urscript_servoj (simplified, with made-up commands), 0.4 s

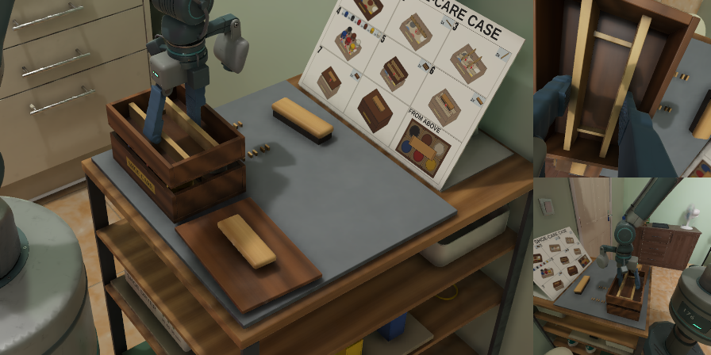R joints 38 25 120 0 35 104, 392 -279 112, 0 0 -100, 63 -78 0, 68. Torso joints 167. Base. Camera -856 -491 1035, 77 5 -64, 7 -100 0
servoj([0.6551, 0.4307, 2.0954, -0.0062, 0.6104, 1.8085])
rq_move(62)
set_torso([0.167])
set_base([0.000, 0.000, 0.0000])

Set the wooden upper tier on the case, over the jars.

servoj([0.6569, 0.4539, 2.1003, -0.0049, 0.5855, 1.8055])
rq_move(89)
